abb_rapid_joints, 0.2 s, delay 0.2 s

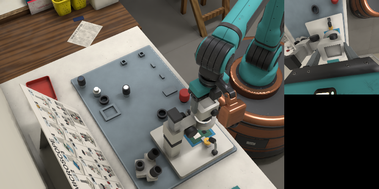R joints -24 5 90 0 84 -65, 659 264 218, 1 0 -100, -100 2 -1, 70. Camera 1164 743 1183, -30 -51 -80, -85 53 -2
MoveAbsJ [-23.9,5.1,89.9,-0.1,84.3,-65.1], vmax, fine, tool0;
g_MoveTo 69.9;

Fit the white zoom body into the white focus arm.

MoveAbsJ [-23.8,5.2,90.9,-0.1,83.3,-65.2], vmax, fine, tool0;
g_MoveTo 59.8;
